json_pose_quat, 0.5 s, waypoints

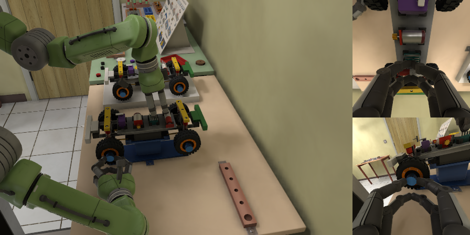R 346 -44 74, -19 96 -18, 96 15 -23, 16, tips 18 -15 146, 18 17 145, -18 5 143, -18 -5 143. L 506 71 165, 17 1 -98, 1 100 1, 0, tips 18 3 145, 18 -6 145, -18 -5 145, -18 4 146. Base. Camera 431 -670 670, 14 80 -58, 99 -17 0
{"right": {"position": [0.346, -0.044, 0.074], "rotation": [0.538, -0.553, -0.533, -0.346], "gripper": 0.016, "thumb": [0.018, -0.015, 0.146], "index": [0.018, 0.017, 0.145], "middle": [-0.018, 0.005, 0.143], "ring": [-0.018, -0.005, 0.143]}, "left": {"position": [0.506, 0.071, 0.165], "rotation": [0.087, 0.006, 0.996, 0.006], "gripper": 0.000, "thumb": [0.018, 0.003, 0.145], "index": [0.018, -0.006, 0.145], "middle": [-0.018, -0.005, 0.145], "ring": [-0.018, 0.004, 0.146]}, "base": [0.000, 0.000, 0.000]}

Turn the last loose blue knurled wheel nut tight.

{"right": {"position": [0.353, -0.042, 0.073], "rotation": [0.457, -0.445, -0.626, -0.448], "gripper": 0.021, "thumb": [0.019, -0.017, 0.147], "index": [0.018, 0.019, 0.147], "middle": [-0.018, 0.012, 0.147], "ring": [-0.018, -0.012, 0.147]}, "left": {"position": [0.505, 0.072, 0.153], "rotation": [0.087, 0.004, 0.996, 0.008], "thumb": [0.018, -0.027, 0.125], "index": [0.018, 0.036, 0.113], "middle": [-0.018, 0.035, 0.113], "ring": [-0.018, -0.036, 0.113]}}
